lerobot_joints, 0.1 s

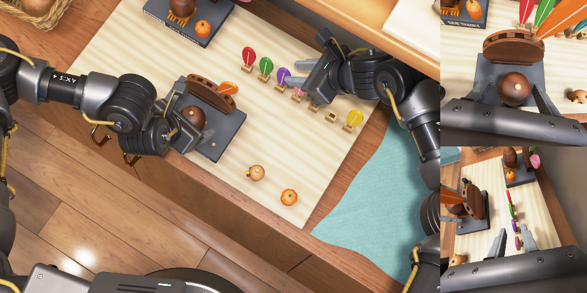R joints 75 18 -77 65 -58 7 -126, 658 -34 128, 13 63 -76, 98 -20 0, 30. L joints 71 33 -94 120 -63 -51 -38, 510 135 64, 53 -21 -82, -37 -93 0, 82. Torso joints 753. Camera 137 -52 1278, 27 9 -96, 35 -93 1
{"right_j1.pos": 75.4, "right_j2.pos": 18.3, "right_j3.pos": -77.1, "right_j4.pos": 65.1, "right_j5.pos": -58.4, "right_j6.pos": 7.2, "right_j7.pos": -125.5, "right_grip.pos": 27, "left_j1.pos": 71.4, "left_j2.pos": 32.7, "left_j3.pos": -93.9, "left_j4.pos": 119.7, "left_j5.pos": -63.5, "left_j6.pos": -50.7, "left_j7.pos": -38.4, "left_grip.pos": 74, "t1.pos": 753.5}

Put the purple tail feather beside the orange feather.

{"right_j1.pos": 74.2, "right_j2.pos": 15.3, "right_j3.pos": -78.5, "right_j4.pos": 60.9, "right_j5.pos": -56.2, "right_j6.pos": 7.2, "right_j7.pos": -127.2, "right_grip.pos": 27, "left_j1.pos": 72.0, "left_j2.pos": 32.8, "left_j3.pos": -93.9, "left_j4.pos": 120.7, "left_j5.pos": -64.7, "left_j6.pos": -50.6, "left_j7.pos": -36.8, "left_grip.pos": 79, "t1.pos": 753.6}
